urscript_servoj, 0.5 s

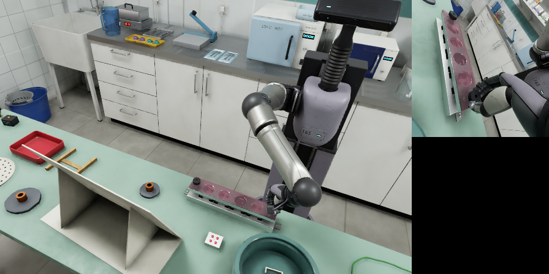R joints 110 10 58 71 129 108 14, 467 -51 77, 0 1 -100, -82 -58 0, 17, tips 13 24 104, 21 54 106, 5 52 105, -9 34 49. Torso joints 725. Base. Camera 1072 -44 765, -74 -30 -61, -42 91 5
servoj([1.9262, 0.1788, 1.0057, 1.2306, 2.2552, 1.8773, 0.2479])
rq_move(201)
set_thumb([0.013, 0.024, 0.104])
set_index([0.021, 0.054, 0.106])
set_middle([0.005, 0.052, 0.105])
set_ring([-0.009, 0.034, 0.049])
set_torso([0.725])
set_base([0.000, 0.000, 0.0000])

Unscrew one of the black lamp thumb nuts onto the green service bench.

servoj([2.1514, 0.2336, 0.9318, 1.7802, 1.7081, 1.5751, -0.5829])
rq_move(248)
set_thumb([0.016, 0.040, 0.098])
set_index([0.018, 0.038, 0.100])
set_middle([0.005, 0.044, 0.101])
set_ring([-0.009, 0.036, 0.047])
set_base([0.000, 0.000, 0.0007])
